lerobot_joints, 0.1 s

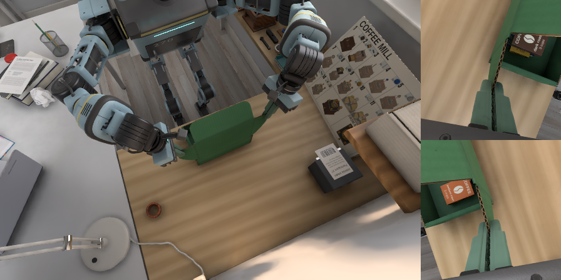R joints 134 28 -81 63 105 -91 -45, 661 -166 183, 4 34 -94, 99 -14 0, 2. L joints 138 27 -89 64 111 -86 -43, 660 148 183, 5 -35 -94, -99 -15 0, 2. Torso joints 263. Base. Camera 934 -140 816, -39 11 -91, 41 91 -6
{"right_j1.pos": 134.2, "right_j2.pos": 28.2, "right_j3.pos": -81.0, "right_j4.pos": 62.5, "right_j5.pos": 105.5, "right_j6.pos": -91.0, "right_j7.pos": -44.9, "right_grip.pos": 2, "left_j1.pos": 138.1, "left_j2.pos": 27.2, "left_j3.pos": -88.6, "left_j4.pos": 63.5, "left_j5.pos": 111.0, "left_j6.pos": -86.2, "left_j7.pos": -43.5, "left_grip.pos": 2, "t1.pos": 262.9, "forward.pos": 0.0, "left.pos": 0.0, "turn_left.pos": 0.0}

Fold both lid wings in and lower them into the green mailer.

{"right_j1.pos": 135.8, "right_j2.pos": 32.7, "right_j3.pos": -83.9, "right_j4.pos": 74.4, "right_j5.pos": 103.0, "right_j6.pos": -84.7, "right_j7.pos": -21.7, "right_grip.pos": 0, "left_j1.pos": 140.0, "left_j2.pos": 31.3, "left_j3.pos": -91.0, "left_j4.pos": 75.1, "left_j5.pos": 107.4, "left_j6.pos": -79.9, "left_j7.pos": -20.2, "left_grip.pos": 1, "t1.pos": 263.2, "forward.pos": -0.1, "left.pos": 0.0, "turn_left.pos": 0.0}
